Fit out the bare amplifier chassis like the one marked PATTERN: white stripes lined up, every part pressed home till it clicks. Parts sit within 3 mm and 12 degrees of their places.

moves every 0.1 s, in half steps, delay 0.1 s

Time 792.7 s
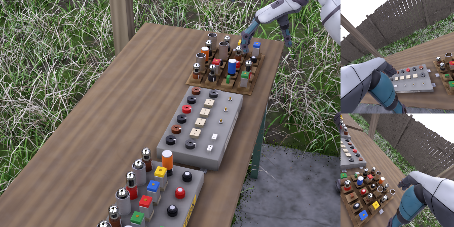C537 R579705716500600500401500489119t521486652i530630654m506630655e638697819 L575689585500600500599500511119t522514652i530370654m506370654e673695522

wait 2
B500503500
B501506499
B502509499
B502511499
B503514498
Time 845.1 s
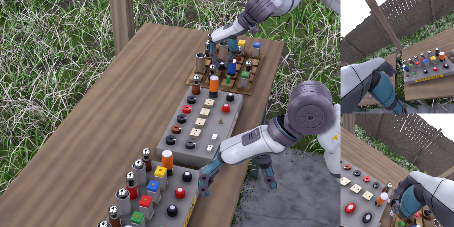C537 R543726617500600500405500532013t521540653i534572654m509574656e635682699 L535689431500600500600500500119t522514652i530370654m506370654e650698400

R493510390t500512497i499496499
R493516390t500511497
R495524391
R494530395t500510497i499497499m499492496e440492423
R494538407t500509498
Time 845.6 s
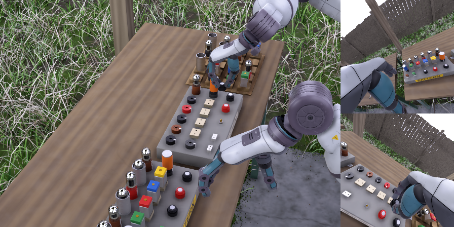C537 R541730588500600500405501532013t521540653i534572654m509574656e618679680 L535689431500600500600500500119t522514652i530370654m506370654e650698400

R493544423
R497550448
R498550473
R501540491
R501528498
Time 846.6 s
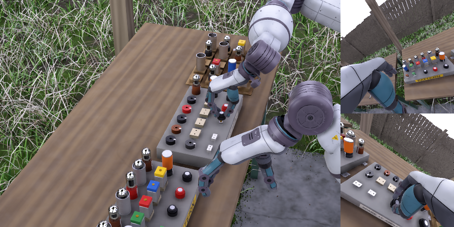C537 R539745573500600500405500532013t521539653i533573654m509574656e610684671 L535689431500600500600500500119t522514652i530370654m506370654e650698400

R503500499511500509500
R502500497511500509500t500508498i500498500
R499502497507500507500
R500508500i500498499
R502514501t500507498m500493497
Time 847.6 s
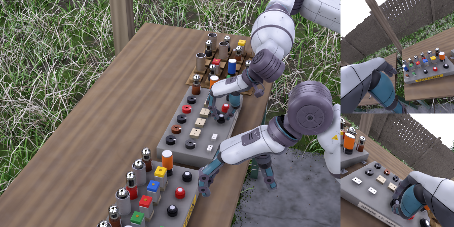C537 R539748573494600507406492532013t521540653i534572654m509574655e608684668 L535689431500600500600500500119t522514652i530370654m506370654e650698400

Rm499489495
R500502500t500513496
R500508500t500511497m500490496e499498497
R500516500t500509498i499497499m500491496e498502496
R501520498t500508498m500492496e497508498
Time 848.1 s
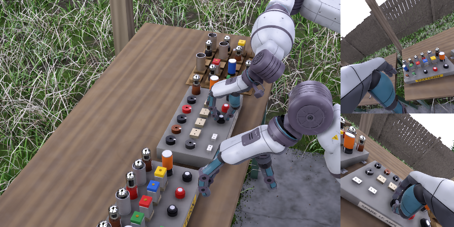C537 R539749573494600507406492532013t521540653i534572655m509574656e608684668 L535689431500600500600500500119t522514652i530370654m506370654e650698400

R501528498t500507498i499498499e497508498
R500532500t500506498m500493497e497510498
R498534499t501508498i499497499e496516500
Rt502513497i499494498m499490497
Rt503521494i499490497m499487495
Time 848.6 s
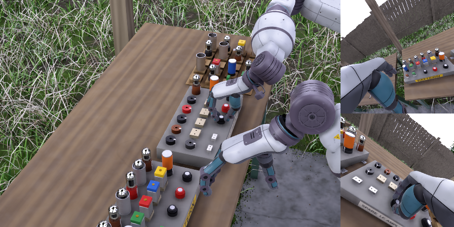C537 R540750573493600506406491532013t521540653i533573654m509575655e608684668 L536688431500600500600500500119t522514652i530370654m506370654e650698400

Rt503525492i498488496m499485494
hold
R498530499t503522493i498490496m499486494
R498514499t503520494i498491497
R499498502t503519494m499487494
R499494502i499492497
Rt503517495m500488495
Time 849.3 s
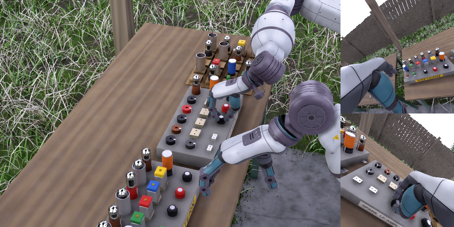C537 R539750573494600507406492532012t520541653i533572654m508574655e608684668 L535689431500600500600500500119t522514652i530370654m506370654e650698400

R500496500t502516496i499493498m500490496
Rt502515496i499494498
Rt501511497i499496499m500493497
Rt500504499i500498499m500497499
R498500499t500500499i500500499m500501500
Rt500499500
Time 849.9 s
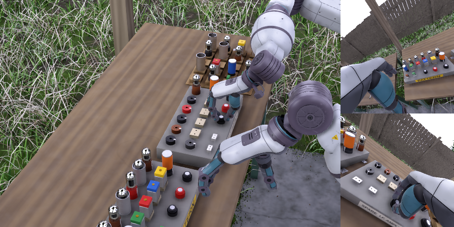C537 R539750573494600507406492532014t521539653i534572654m509574656e608684668 L535689431500600500600500500119t522514652i530370654m506370654e650698400

R500498500i500501500m500501500
R502486501t501500500i500502501m500502500
R505472508t500498500i500504501m500503500
R510454525t500494500i500508500m500508499
R518444547498500499500t500491500i500510500m500510499
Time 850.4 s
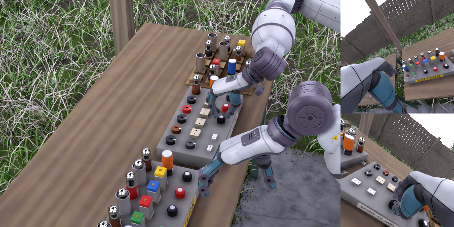C537 R540744575494600507406492532022t521536653i534577655m509579656e610682670 L535689431500600500600500500119t522514652i530370654m506370654e650698400

R528448569t501489500i500512500m500511499
R536458586498500496500t501490500i499511500m500509499e562486578
R540470595t500494500
R539478597498500496500t500498500
R541488598498500496500i500501500
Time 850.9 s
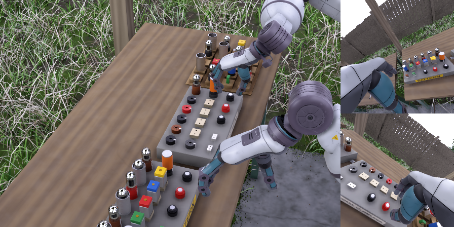C537 R550734596495600504405494532047t521524653i533591654m509592654e626680690 L535689431500600500600500500119t522514652i530370654m506370654e650698400

R539494600498500496500
R539500600498500496500e585522576
R541506598498500496500e586526570
R541512598498500496500e592530568
R540518595
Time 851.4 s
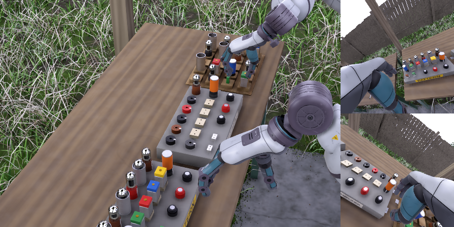C537 R561734622498600502405497532047t521524653i533592654m509592654e649687710 L535689431500600500600500500119t522514652i530370654m506370654e650698400

R535522588498502496500
R531528576
R523532559498500499500
R517534541
R510530525
